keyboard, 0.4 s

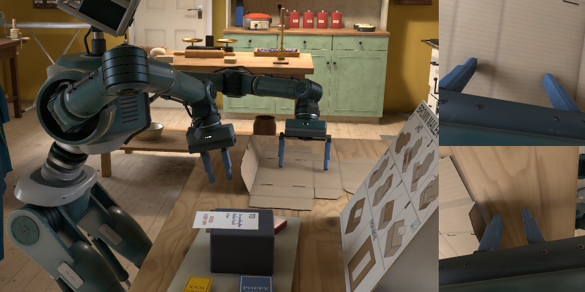R 5 465 1369, 23 97 -4, -96 24 16, 34. L 230 482 1524, -10 87 -49, -98 0 20, 109. Base. Camera 500, 0 27 96, 100 -1 0

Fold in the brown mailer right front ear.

R> d3 f3 s1
